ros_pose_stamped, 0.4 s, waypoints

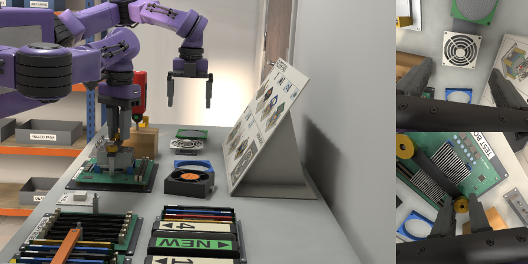R 352 72 91, 0 0 -100, -97 26 0, 24. L 454 314 135, 0 -1 -100, 97 25 0, 94. Base. Camera 869 -1080 415, -26 94 -24, 96 28 4
right_pose: {position: {x: 0.3516, y: 0.0719, z: 0.0914}, orientation: {x: 0.609, y: -0.793, z: 0.001, w: 0.001}}
right_gripper: {position: 0.0244}
left_pose: {position: {x: 0.4541, y: 0.3145, z: 0.1348}, orientation: {x: 0.611, y: 0.792, z: -0.002, w: 0.004}}
left_gripper: {position: 0.0939}
base: {forward: 0.0000, left: 0.0000, turn_left: 0.000}

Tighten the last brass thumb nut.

right_pose: {position: {x: 0.3518, y: 0.0721, z: 0.0915}, orientation: {x: 0.694, y: -0.720, z: 0.001, w: 0.001}}
right_gripper: {position: 0.0354}
left_pose: {position: {x: 0.4543, y: 0.3145, z: 0.1347}, orientation: {x: 0.611, y: 0.792, z: -0.002, w: 0.003}}
